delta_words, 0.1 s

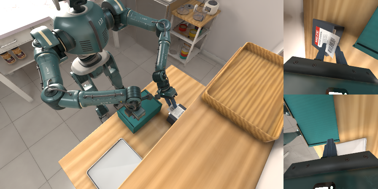R -21 679 293, -1 100 1, 69 1 -73, 0. L 208 744 392, 46 77 -45, -55 64 53, 30. Base. Camera 837, 2 85 53, 100 -3 0

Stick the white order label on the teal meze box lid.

R right 0 tipaway 0 open 1 L right 3 up 7 near 3 tipaway 0 close 1 B500500500
